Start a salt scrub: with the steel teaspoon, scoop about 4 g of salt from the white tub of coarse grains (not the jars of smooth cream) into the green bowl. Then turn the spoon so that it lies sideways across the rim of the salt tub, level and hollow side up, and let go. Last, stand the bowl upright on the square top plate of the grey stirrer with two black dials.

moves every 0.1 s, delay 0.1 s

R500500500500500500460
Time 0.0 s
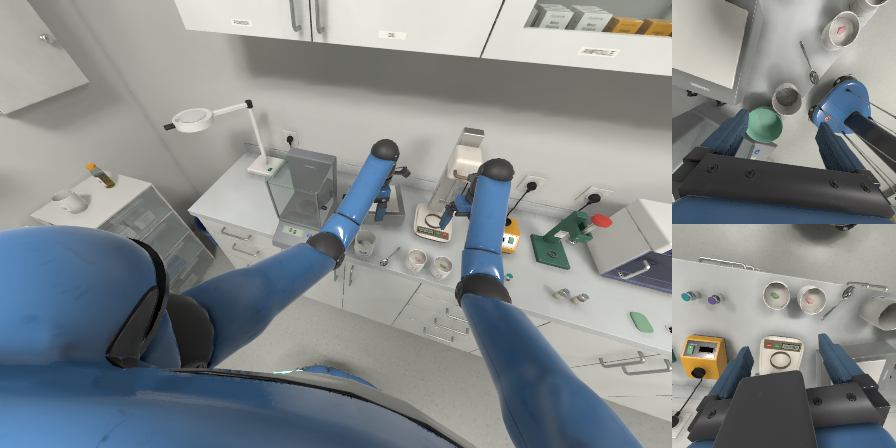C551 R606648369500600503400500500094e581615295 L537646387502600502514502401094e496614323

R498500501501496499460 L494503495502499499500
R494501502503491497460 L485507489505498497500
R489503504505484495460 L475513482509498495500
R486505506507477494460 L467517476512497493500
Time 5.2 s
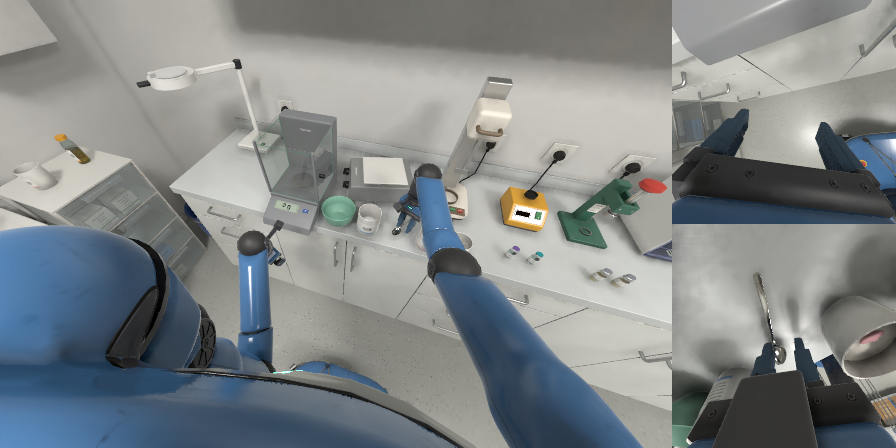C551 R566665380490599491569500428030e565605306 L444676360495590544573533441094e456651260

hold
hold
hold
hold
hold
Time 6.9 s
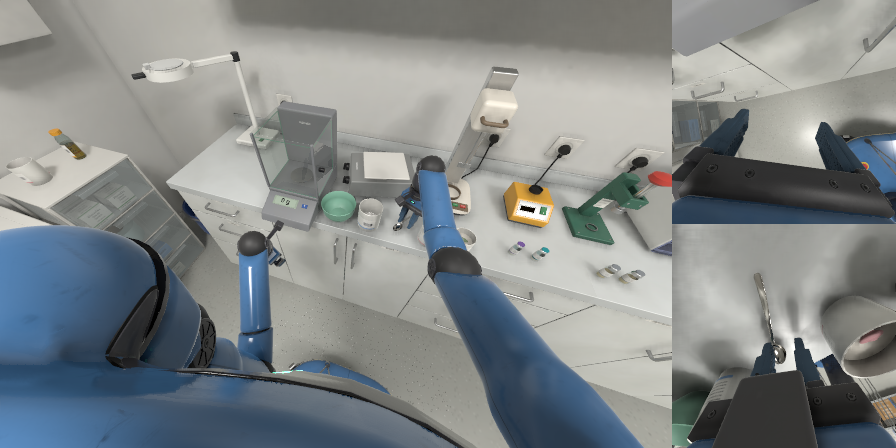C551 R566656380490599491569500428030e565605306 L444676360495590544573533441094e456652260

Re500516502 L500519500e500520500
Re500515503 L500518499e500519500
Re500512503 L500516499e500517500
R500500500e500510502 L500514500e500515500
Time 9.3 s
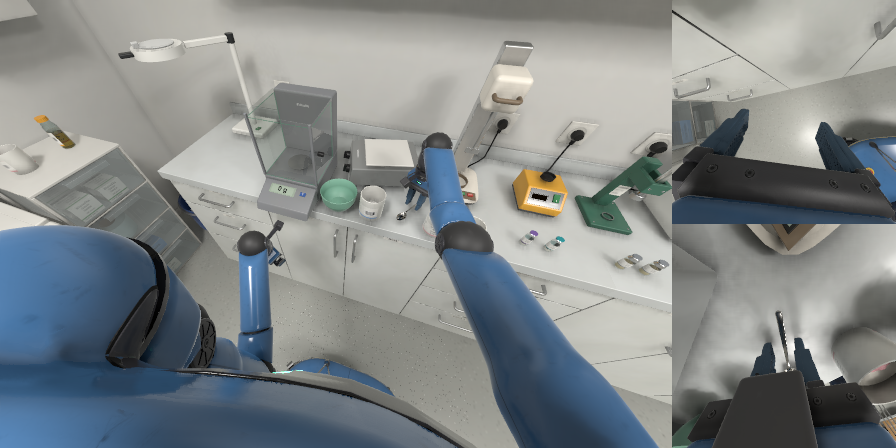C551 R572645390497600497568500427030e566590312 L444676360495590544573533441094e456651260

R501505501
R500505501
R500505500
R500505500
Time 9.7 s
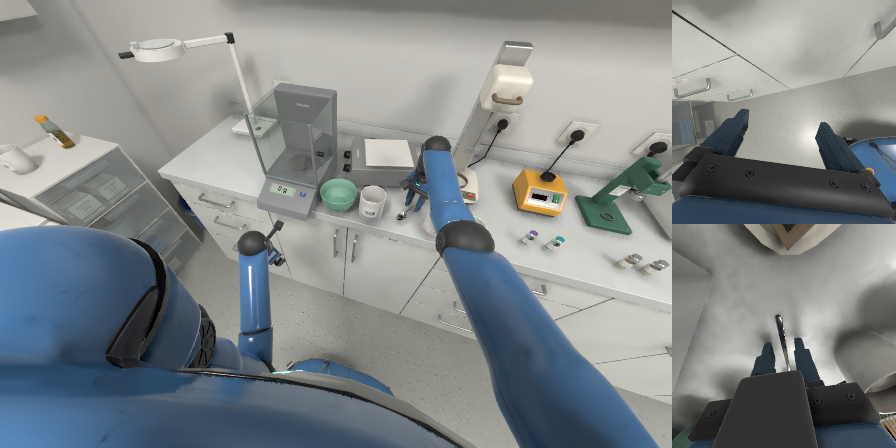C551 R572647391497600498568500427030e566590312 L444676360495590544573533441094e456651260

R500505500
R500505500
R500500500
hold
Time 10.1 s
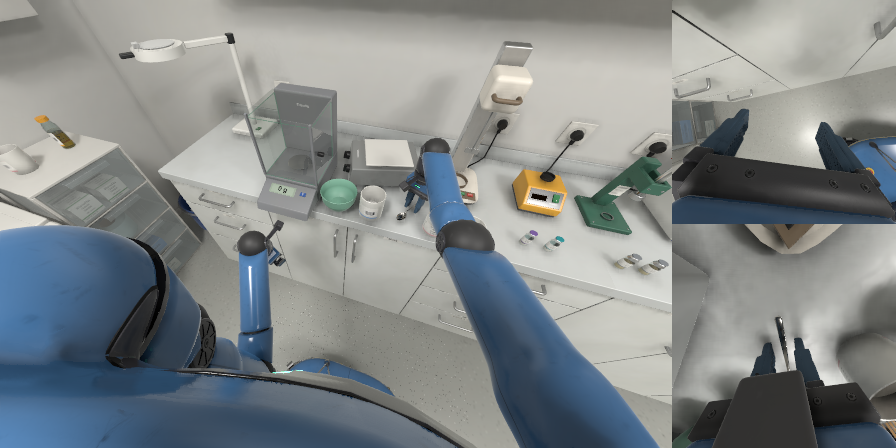C551 R572649391497600498568500427030e566590313 L444676360495590544573533441094e456651260

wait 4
R500500500500500500470
hold
hold
hold
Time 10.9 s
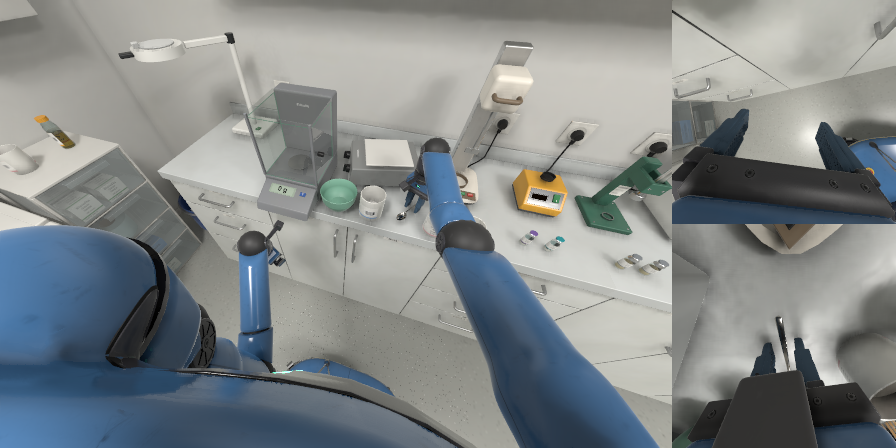C551 R572649391497600498568500427030e566590313 L444676360495590544573533441094e456651260

hold
hold
hold
hold
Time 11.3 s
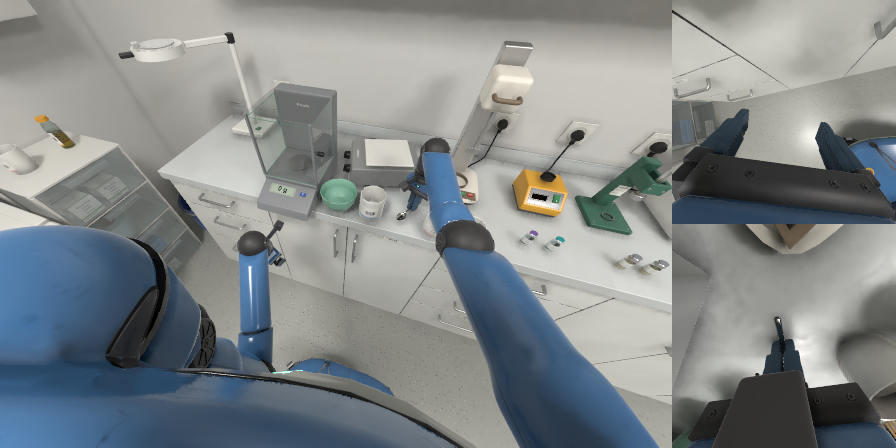C551 R572649391497600498568500427006e566590313 L444676360495590544573533441094e456651260

R500498499 L500498500
R500493500e500491501 L500493500e500493500
R500485500e500481501 L500485500e500484500
R500477499e500477501 L500478500e500479500
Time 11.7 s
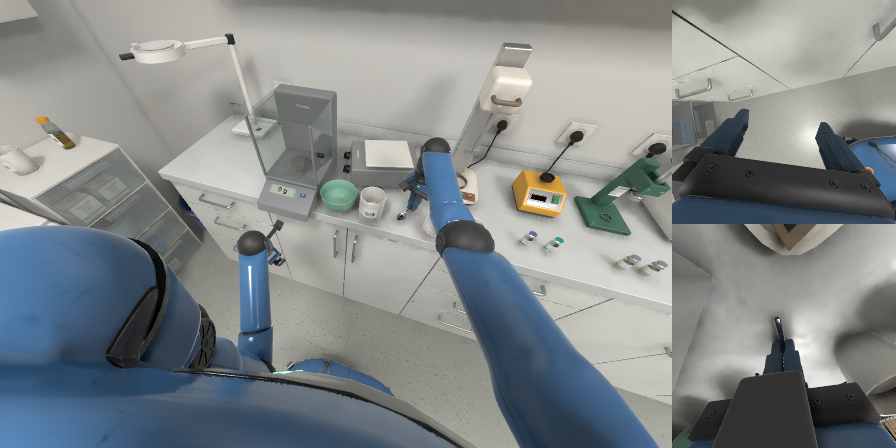C551 R572648391497600498568500427006e566589312 L444676360495590544573533440094e456651260

R500473499e500478500 L500473499e500478502
R500473499500500500500e500478500 L500473499e500479502
R500477500e500478500 L500477500e500479501
R500479500e500478500 L500479500e500480500
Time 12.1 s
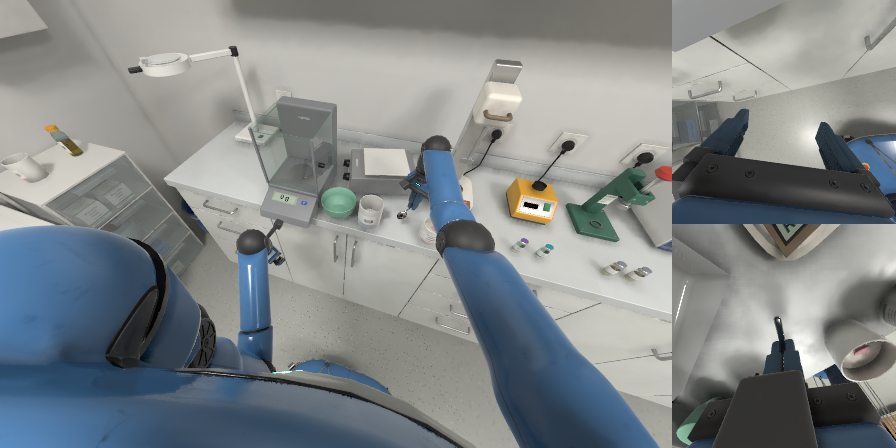C551 R572647391497600498568500427006e566589313 L444674360495590544573533440094e456651261

R500480500e500479500 L500480500e500480500
R500481500e500480500 L500482500e500480499
R500486499e500480500 L500487500e500480497
L500494500
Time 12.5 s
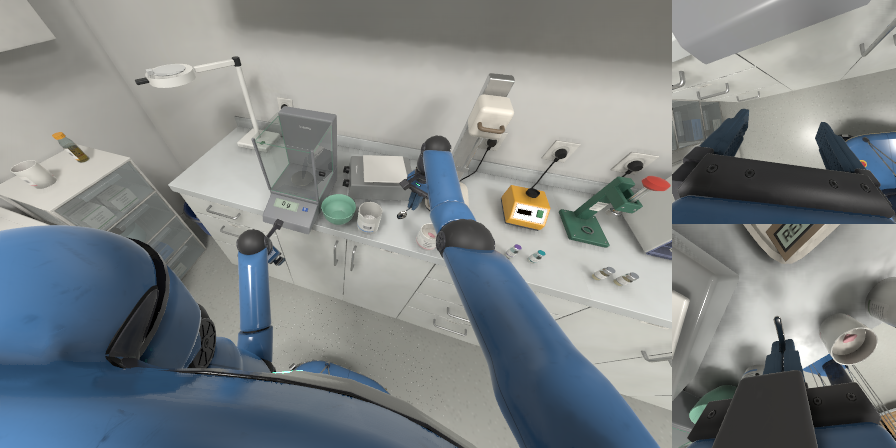C551 R572648391497600497568500427006e566589313 L444676360495590544573533440094e456651260

R500499500
hold
hold
hold
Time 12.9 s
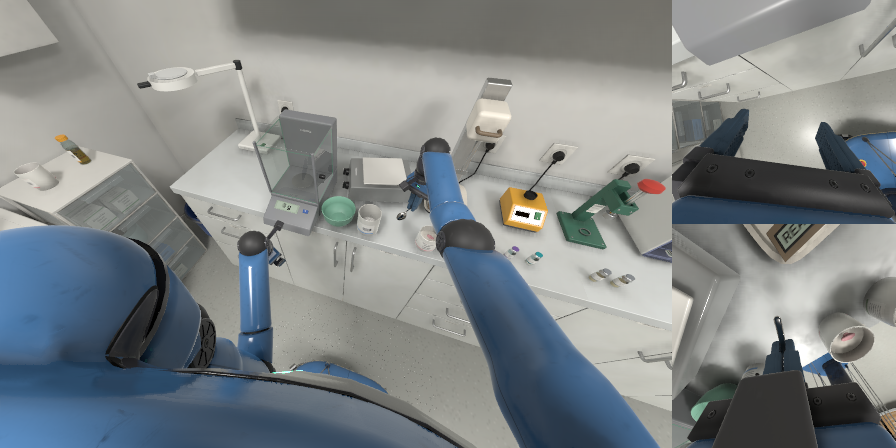C551 R572649391497600497568500427006e566589312 L444676360495590544573533440094e456651260

R495492501505499500500 L500499499
R489484503510499499500
R480482504515499498500
R470479507519498496500
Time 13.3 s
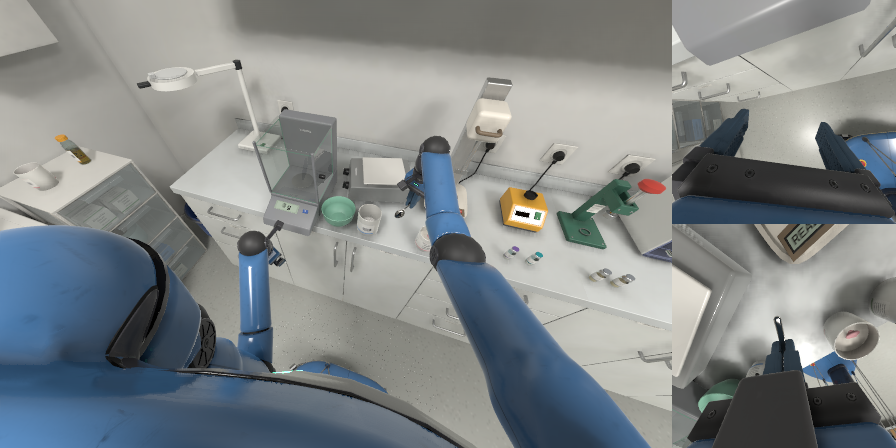C551 R568643392499599512569509428006e563602308 L443676360495590544573533440094e456651260

R462481508520497493500
R456485509519497491500
R460490508516498492500
R470493506512499494500
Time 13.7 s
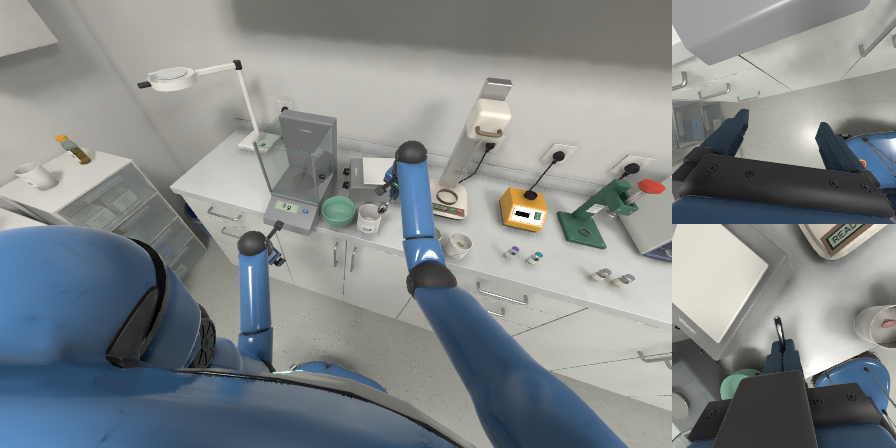C551 R551636396509592539574520435006e552614300 L444676360495590544573533440094e456651260

R483496504507499496500
R494498502
R499499500501500500500
hold
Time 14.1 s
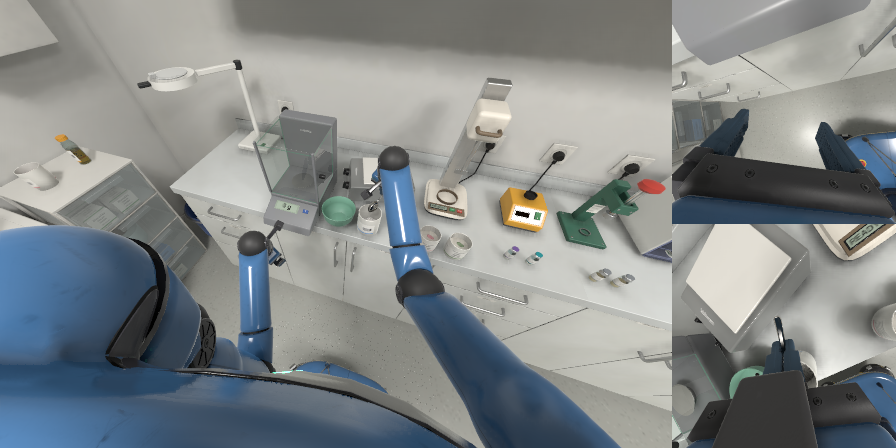C551 R546635397512589545575522437006e548616298 L444676360495590544573533440094e456651260

hold
R500500500500500499500
R500503500503501494500
R500507500506502489500
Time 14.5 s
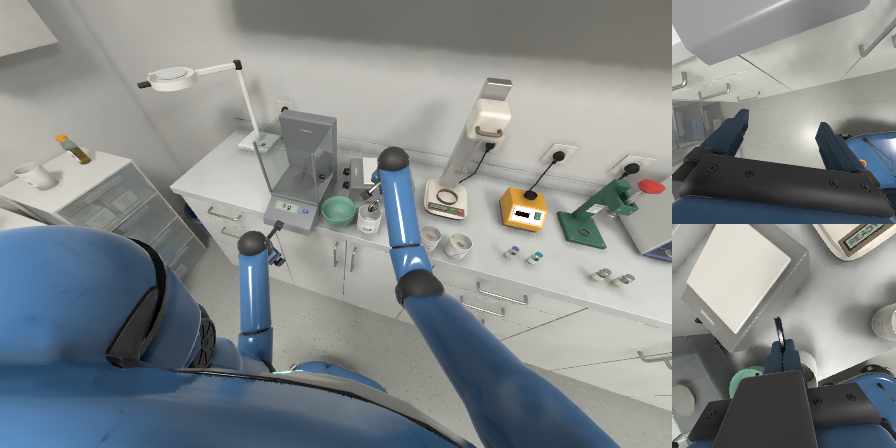C551 R546636397515587546575520437006e548617297 L444676360495590544573533441094e456651260

R499510499509503484500
R498510499511504480500
R496508497513505479500
R495507495514505480500
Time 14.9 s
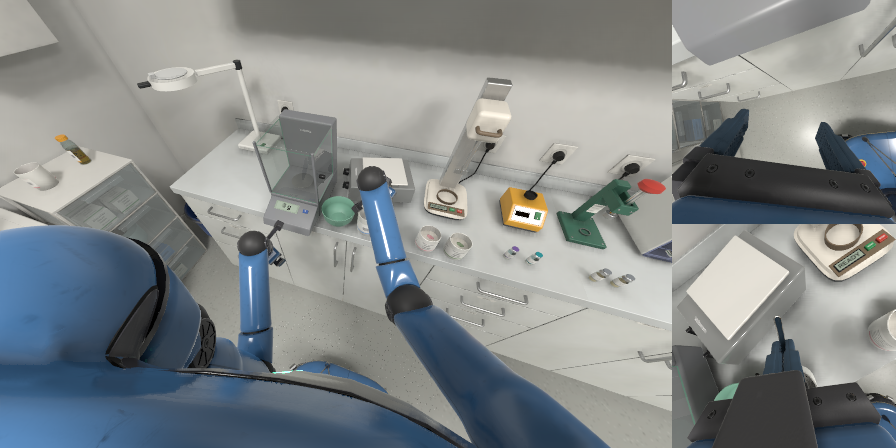C551 R545640396540572557575509435006e541624290 L444676360495590544573533440094e456651260

R495506494515505481500
R494504493515505481500
R493503492515505480500
R492504492514504481500
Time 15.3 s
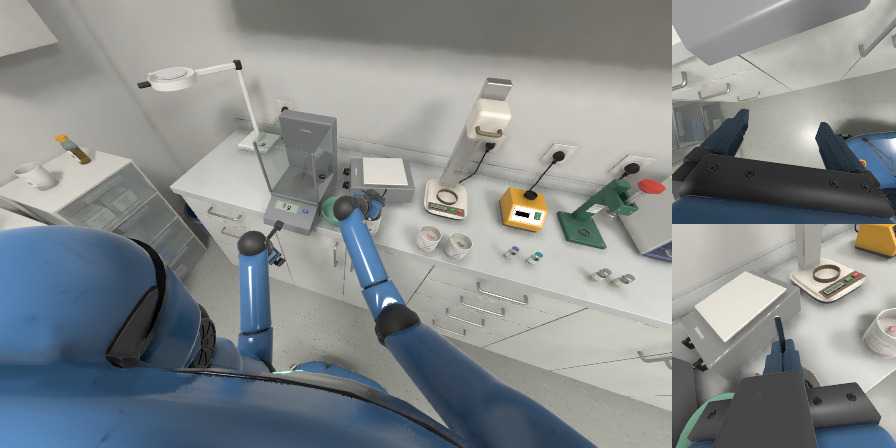C551 R543642394562542566572503431006e536630281 L444676360495590544573533440094e456651260

R492504493511503485500
R494506494507503490500
R496510495501502498500
R497512496495501505500
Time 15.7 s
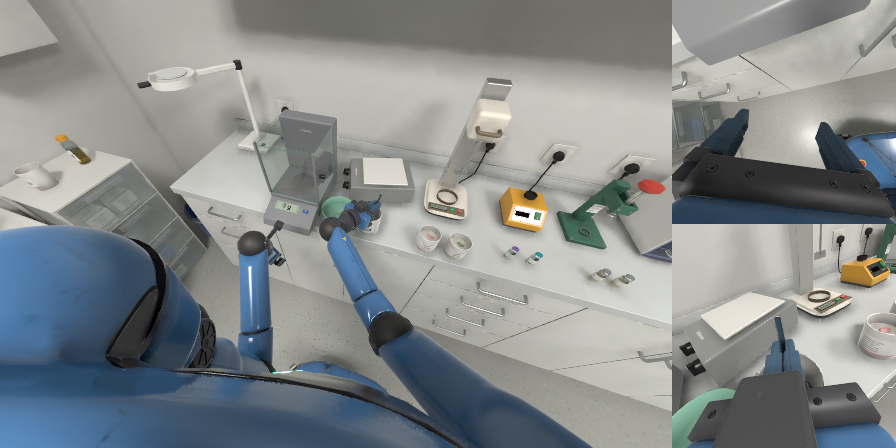C551 R540646391570526567569500428006e533630279 L444676360495590544573533441094e456651260

R497512496491500509500
R497510497488500512500
R497509497487500514500
R498506497487500514500
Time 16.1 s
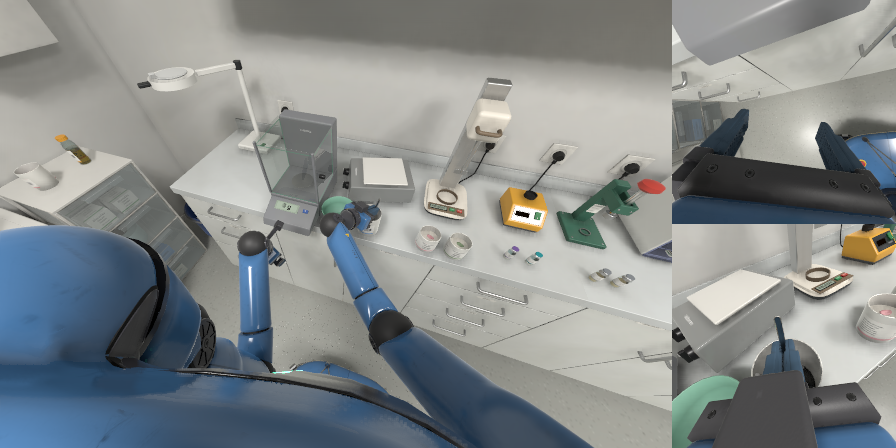C551 R539650390564547561569500428006e534629281 L444676360495590544573533441094e456651260

R499500499487500514500
R502493502487500514500
R505490504486500514500
R507489505486501514500
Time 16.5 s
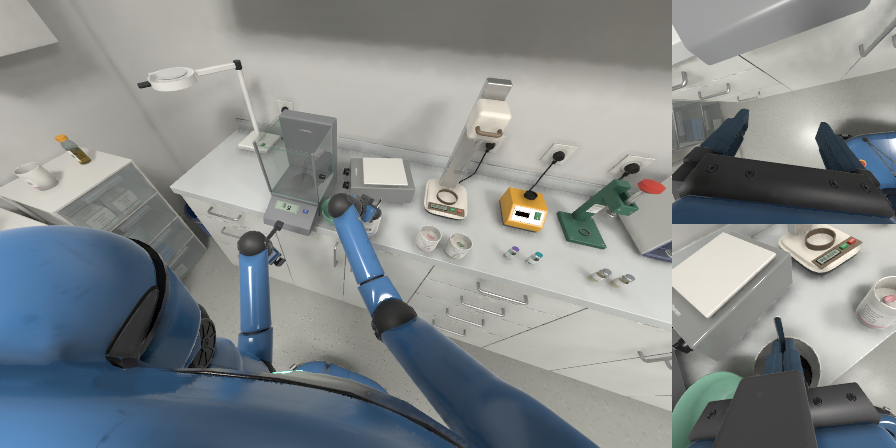C551 R539649390551570549570500428006e536624288 L444676360495590544573533441094e456651260

R508492505486505515500
R509495504486509516500
R509497501487513517500
R508498497489516517500
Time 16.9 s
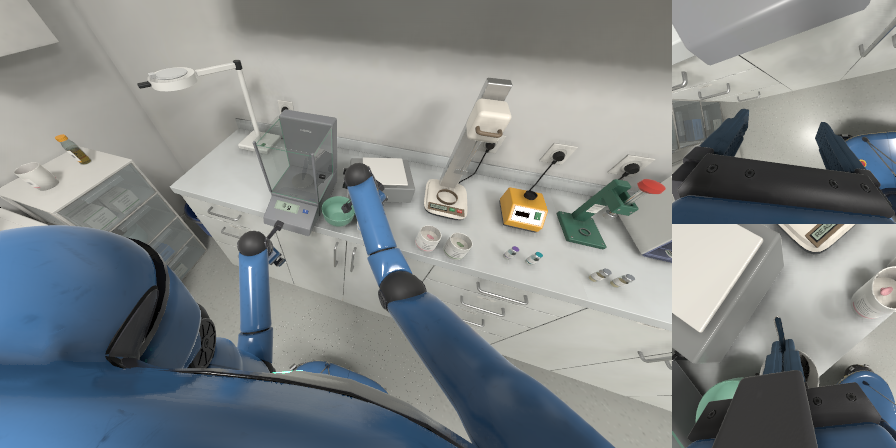C551 R543646392536589527560500420006e540611300 L444676360495590544573533441094e456651260

R508499495490517517500
R508500495491518517500
R508500494492519517500
R508500493493519517500
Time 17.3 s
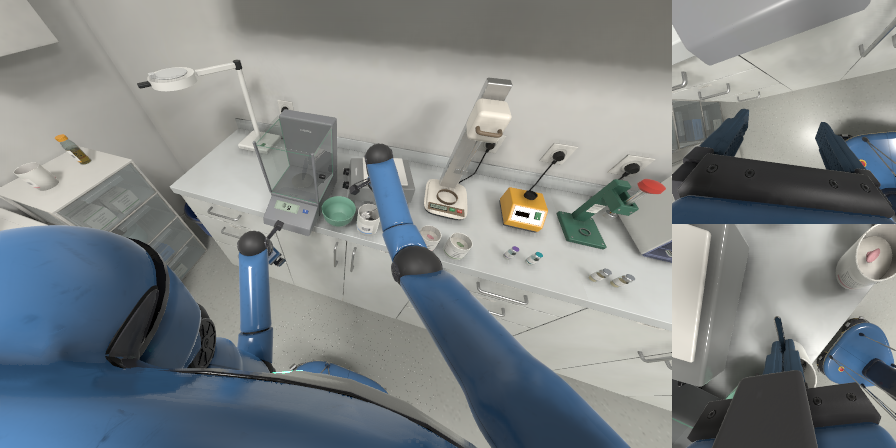C551 R546646389517598506536500407006e547601307 L444676360495590544573533440094e456651260

R508499493495518518500
R508497493496517517500
R507497494498514514500
R505497495499510510500
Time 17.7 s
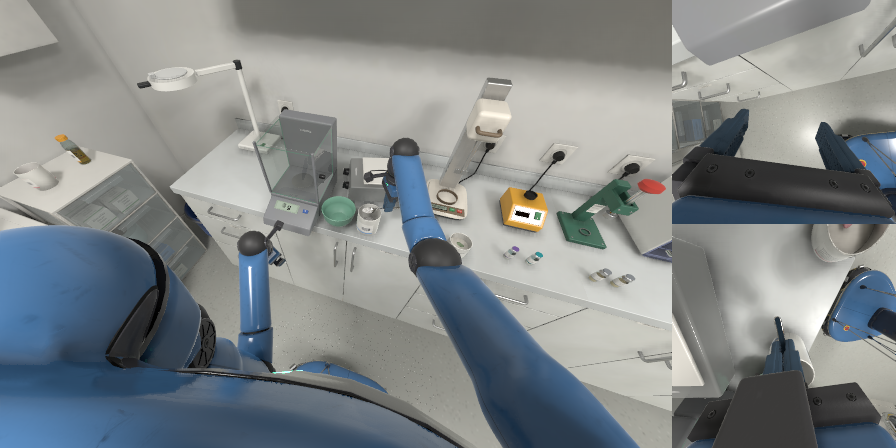C551 R549645386492600499511500401006e556601308 L444676360495590544573533440094e456651260

R503498497
R500499499499501501500
hold
R500500500
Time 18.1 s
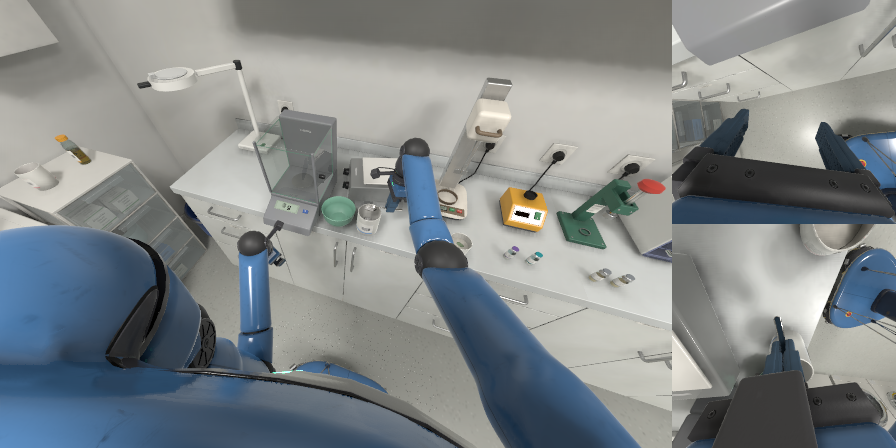C551 R550645386488599498507499400006e557601308 L444676360495590544573533441094e456651260

hold
hold
hold
R486497503501505500500
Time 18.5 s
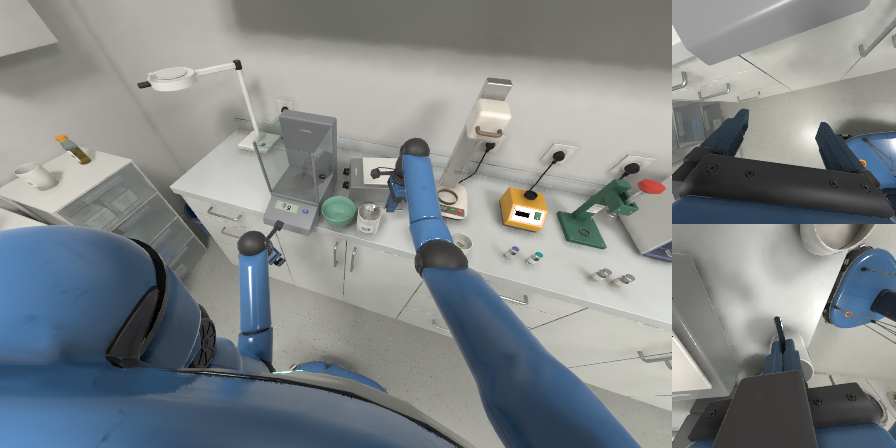C551 R550645386488599498507499400006e557601308 L444676360495590544573533440094e456651260

R472495507501511499500
R463493509500514498500
R459492511501515498500
R459492511503515497500
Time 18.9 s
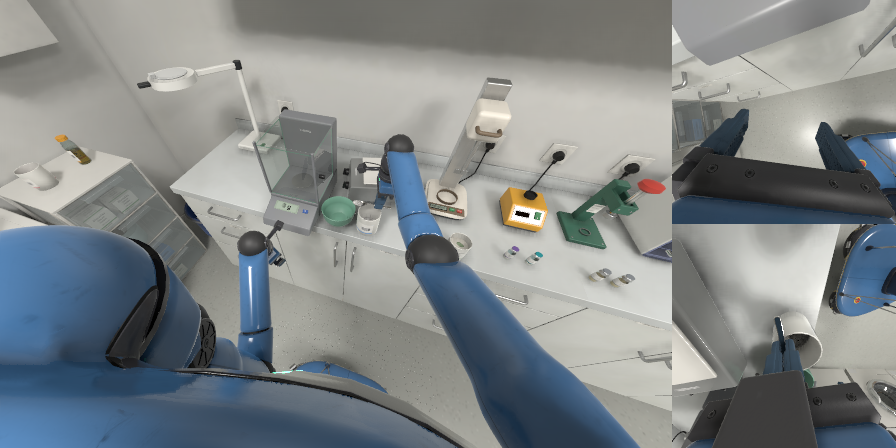C551 R536643390490600501487500401006e549596310 L444676360495590544573533441094e456651260

R463494509505515496500
R476497506510510492500
R489500503515505487500
R497502501517502485500
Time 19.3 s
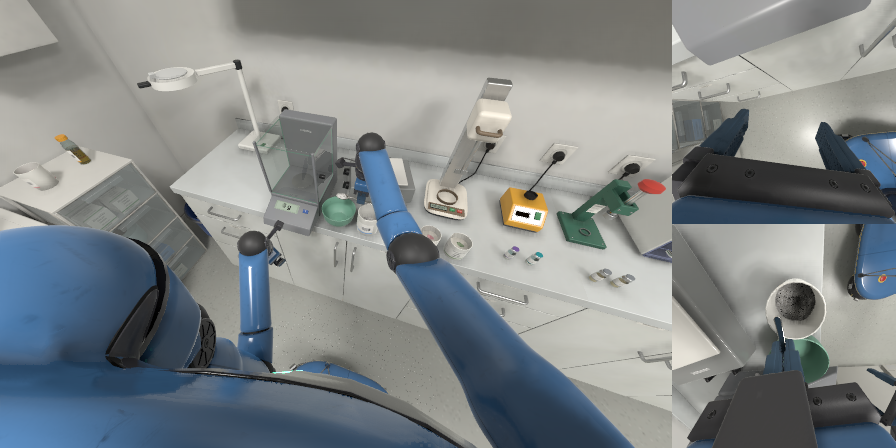C551 R524641393504599516473517405006e540600306 L444676360495590544573533440094e456651260

R499502500518501484500
R500501500518501484500
R500501499517500484500
R499500498517500485500
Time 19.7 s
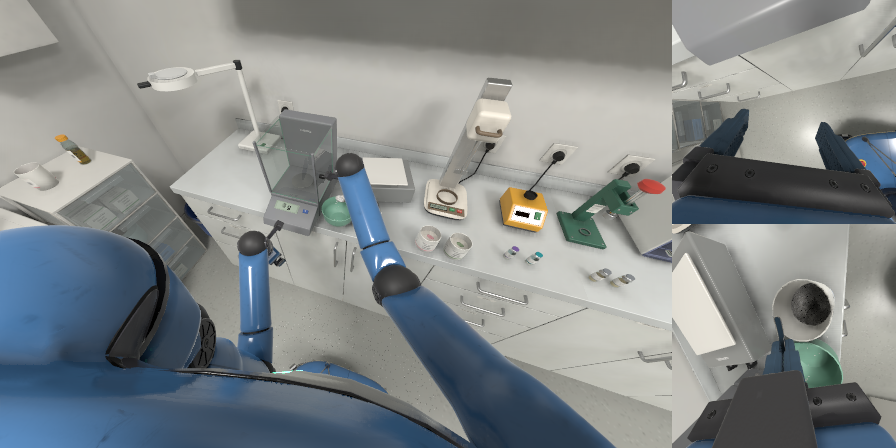C551 R524642393526587542479547414006e534614296 L444676360495590544573533440094e456651260

R499500498518501485500
R499499498518501485500
R498498497518500485500
R498498497518500485500
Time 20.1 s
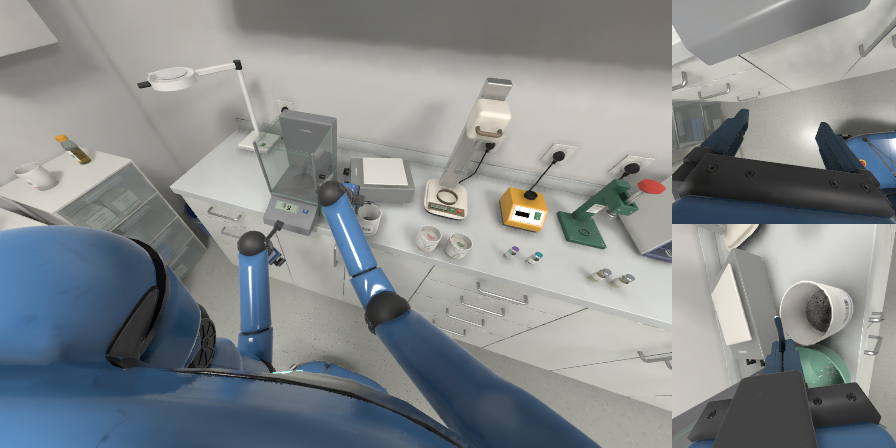C551 R523642392544565562492572431006e530624285 L444676360495590544573533440094e456651260

R498499497518501485500
R497498496519501485500
R496497495519500485500
R496497495518500485500
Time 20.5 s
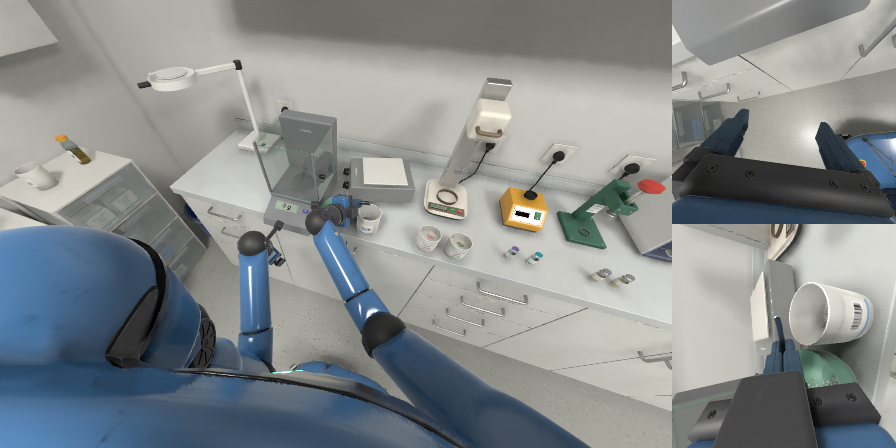C551 R522641390556534576510588453006e529631277 L444676360495590544573533440094e456651260

R496497495517500486500
R496497495515500488500
R496498496511499491500
hold
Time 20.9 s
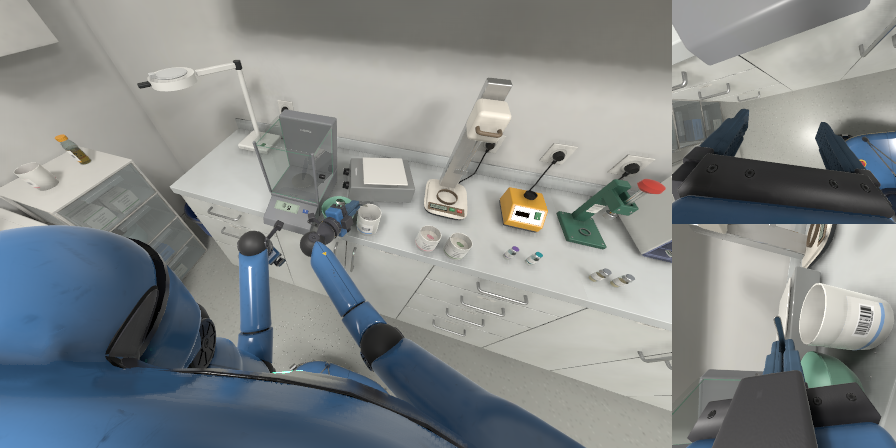C551 R520640388559506580526593473006e528633273 L444676360495590544573533441094e456651260

R500500499502500499500
R501500500
hold
hold
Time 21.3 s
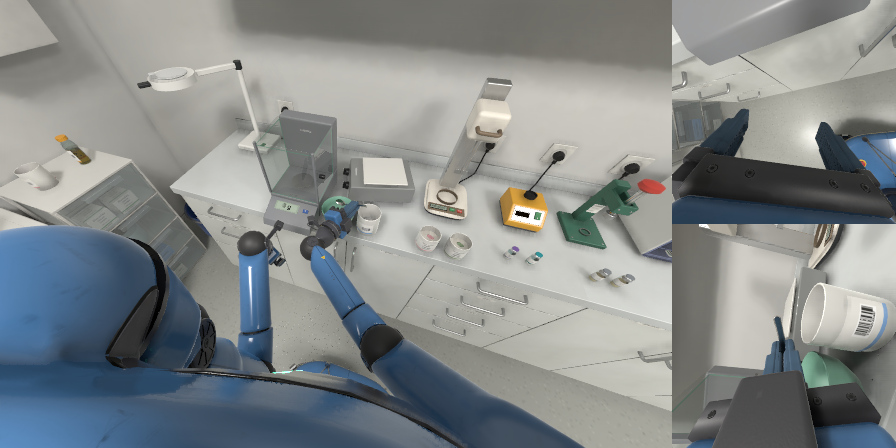C551 R520640388559504581527593475006e528633273 L444676360495590544573533440094e456651260

R500499500
hold
R501498500
hold
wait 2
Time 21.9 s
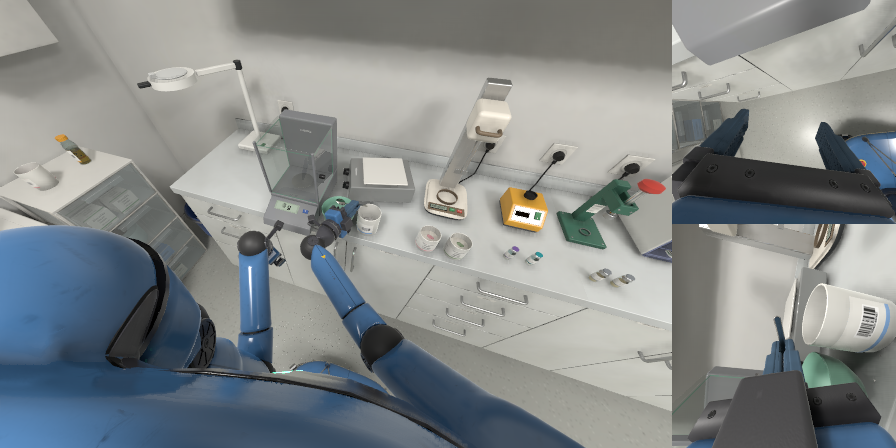C551 R521640388559504581527593475006e528633273 L444676360495590544573533440094e456651260

R501498500495501504500
R502495502489501508500
R503492503484501513500
R503491503480500516500
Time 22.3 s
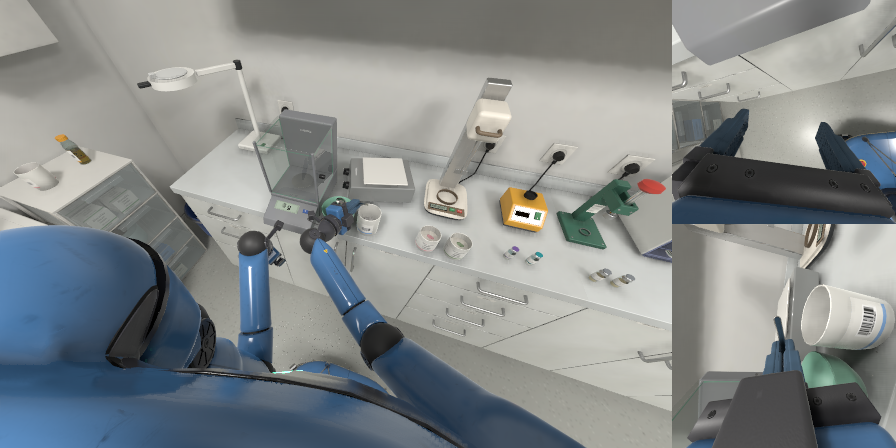C551 R522638389559523578516591461006e528632275 L444676360495590544573533441094e456651260

R502490502478500518500
R502490502478500518500
R503492501478500518500
R507496499477501518500
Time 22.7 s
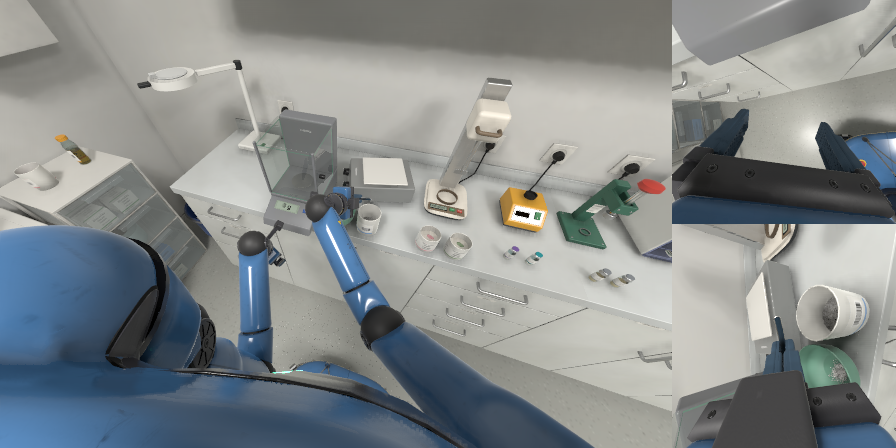C551 R523634390547561564494574433006e529624285 L444676360495590544573533441094e456651260

R511500497477501518500
R514504496478501518500
R517507494478501518500
R519509493478501518500
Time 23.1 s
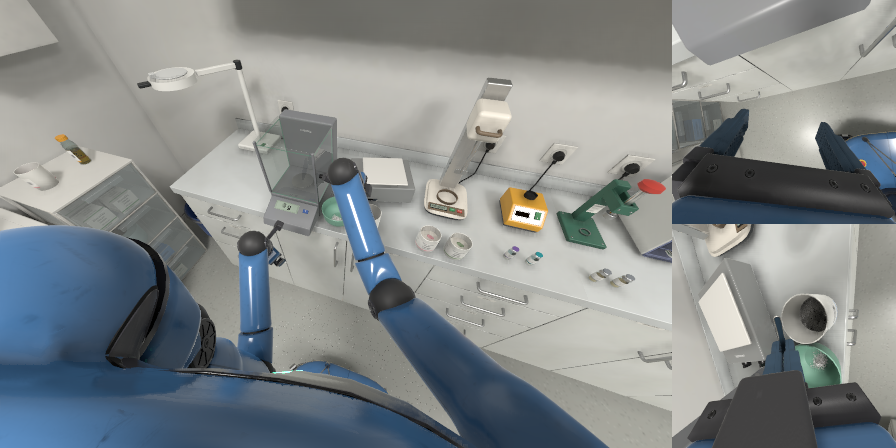C551 R528635388527589537477544413006e535615296 L444676360495590544573533441094e456651260

R520511491479501519500
R521513489480501518500
R518512490483501515500
R514511492488501511500
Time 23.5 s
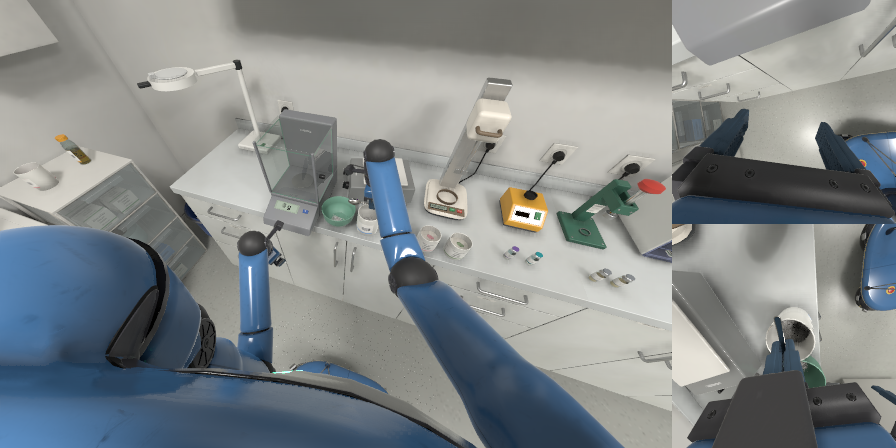C551 R537641384503600509469509405006e546607304 L444676360495590544573533440094e456651260

R509511495493501507500
R504511497496500503500
R501510499498500501500
R500510500
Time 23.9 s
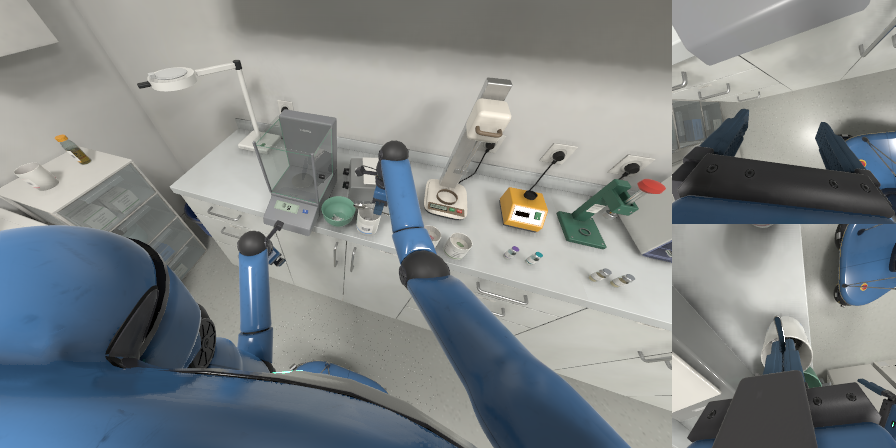C551 R539646382496600501468499405006e550606305 L444676360495590544573533440094e456651260

R500507500
hold
hold
hold
hold
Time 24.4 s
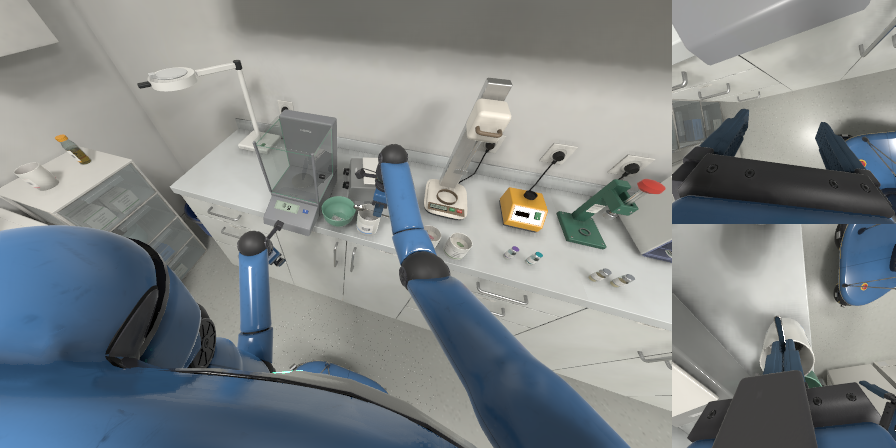C551 R539647383496600501468500405006e550607305 L444676360495590544573533441094e456651260

R500500500500500500510 L510491499500502499460
L521482497501505497460
L531474496501507496460
L538470496501509495460
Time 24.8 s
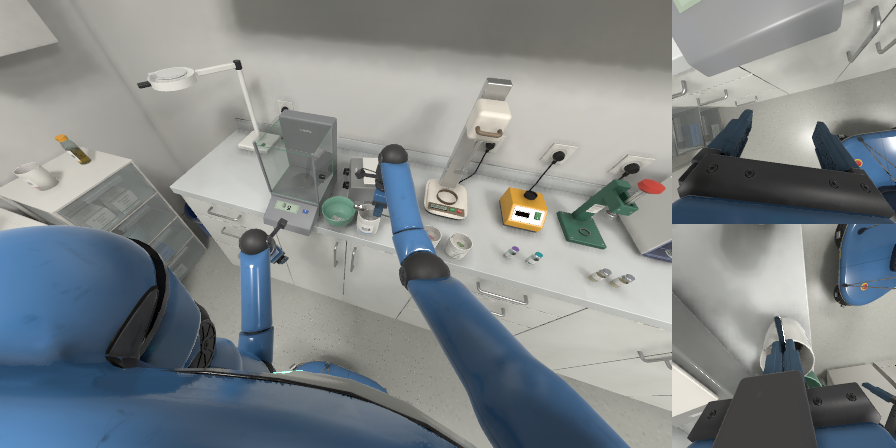C551 R540647383496600501468500405006e550607305 L452669359501590545570531436070e456651261

L541467496501510494460
R501499500 L541467496500510494500
R502490500501500500500 L543469499501510494500
R505481500503500500500 L545472504501510493500
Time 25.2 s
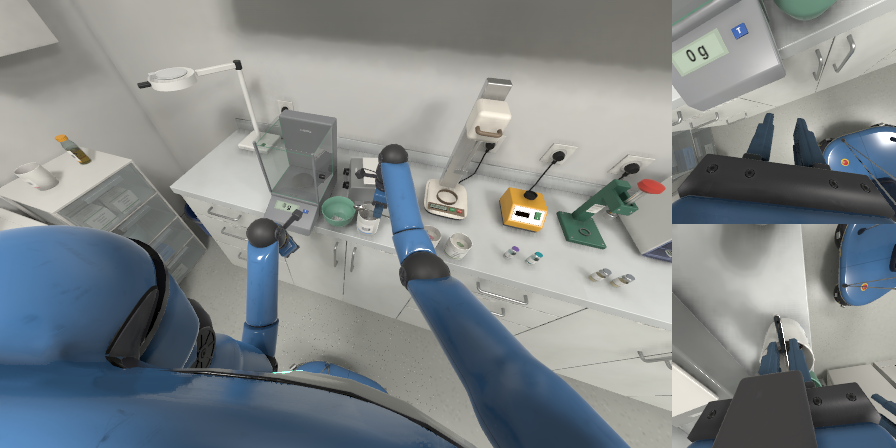C551 R540646382496600501468500405016e550607304 L470655357515588545563527427030e456651267

R513480499509500499500 L544478509501510493500
R522483496515501498500 L542484513501509494500
R532487490516501497500 L540490518501509495500
R540490484514501497500 L537494521501508495500
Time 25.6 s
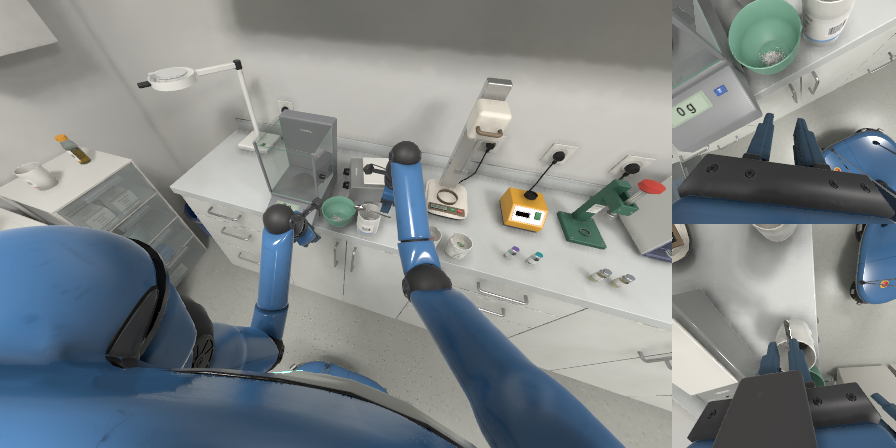C551 R549638381499598520467519407016e554617298 L489648363528586543554523419030e460650278

R545493480511501497500 L535498524501508495500
R546495477509501496500 L534500526501508495500
R546496476509500496500 L533502527501507495500
R544496477508500497500 L531502526501507495500
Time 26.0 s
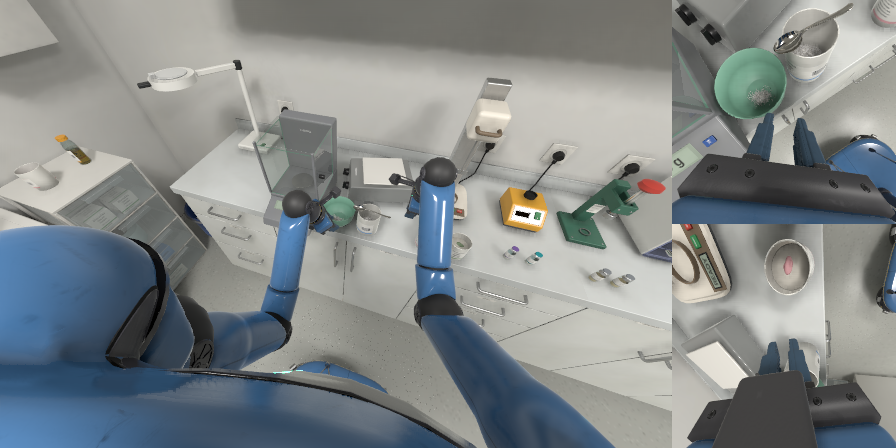C551 R569635371504593536468535412016e562629287 L504648374539583540546520413030e464647289

R536497481506501497500 L526501522501506496500
R525498486504501498500 L519501516501504497500
R512499493 L509501508
R503499498 L502500502
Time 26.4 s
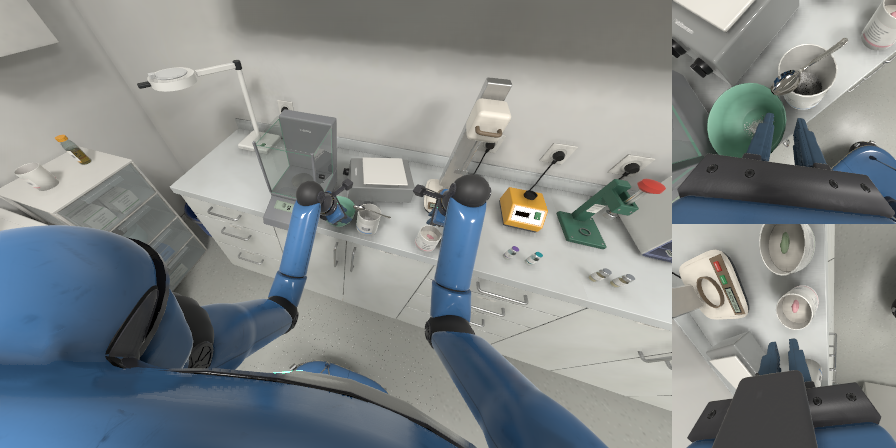C551 R580634365506590542468542415016e566633281 L512649381545581538541519411030e466644295

hold
hold
hold
hold
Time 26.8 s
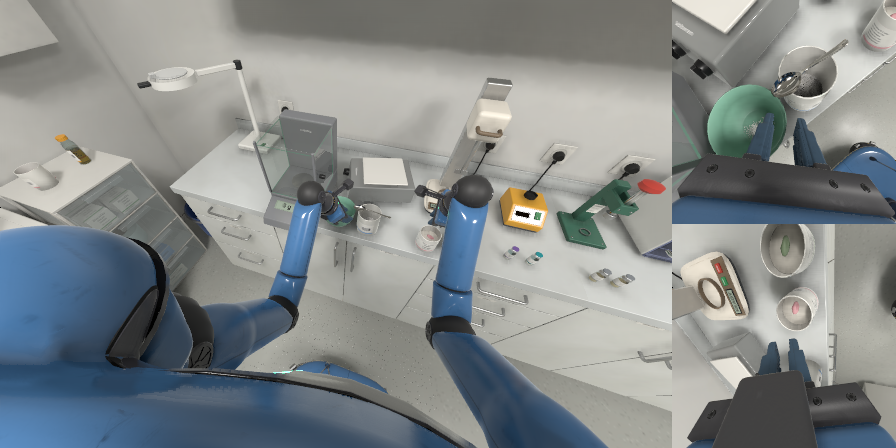C551 R580634365506591542468542415016e567633281 L512649381545581538541519411030e466644295

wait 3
R500500500
hold
hold
L500508500
L500515500500501500500
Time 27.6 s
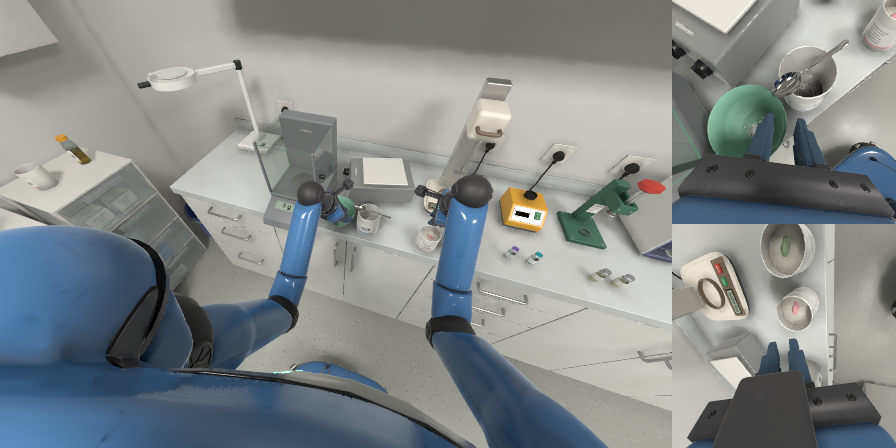C551 R580634365506591542468542415016e567633281 L512649382545581538541519411030e466645294

L502518500
L503518502
L504514503
L504510503
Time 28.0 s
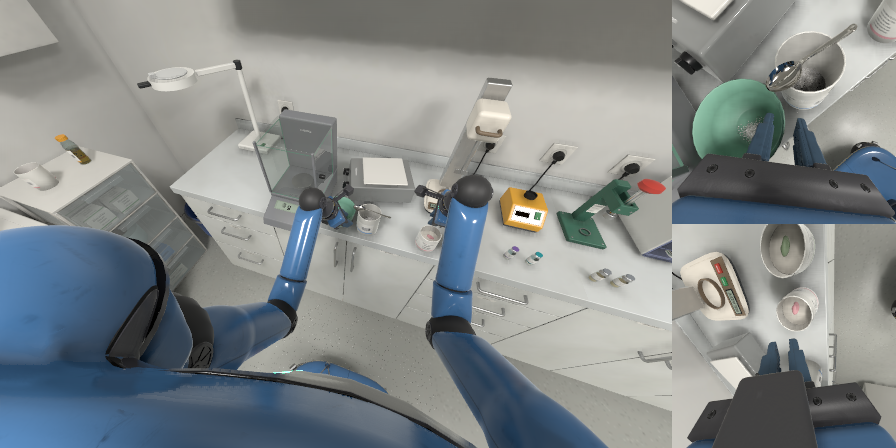C551 R580634365506591542468542415016e567633281 L513657382545581538540519410030e466645292

L503505502
hold
hold
L500499500500500500470
hold
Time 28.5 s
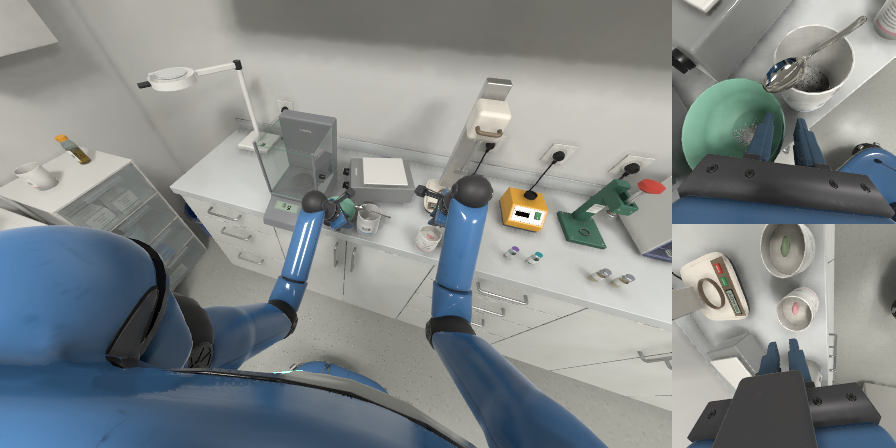C551 R580634365506591542468542415016e567633281 L514659383545581538540519410030e466645292

hold
hold
hold
hold
L500500499
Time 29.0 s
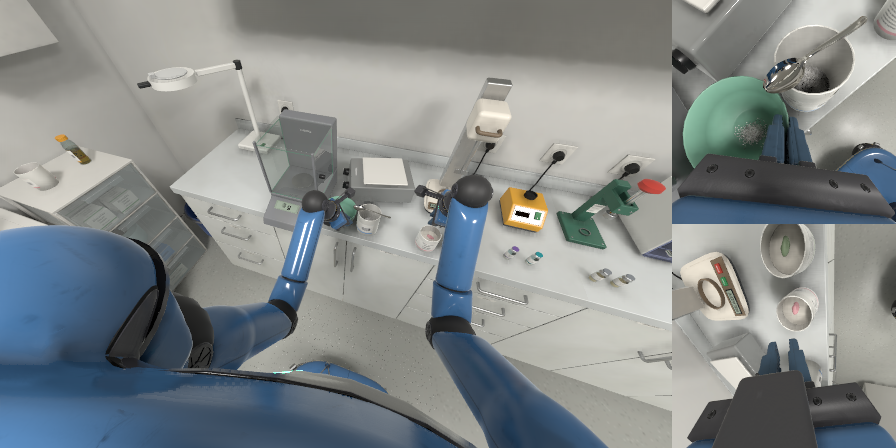C551 R580634365506591542468542415016e567633281 L514659383545581538540519411008e466645292

hold
hold
hold
hold
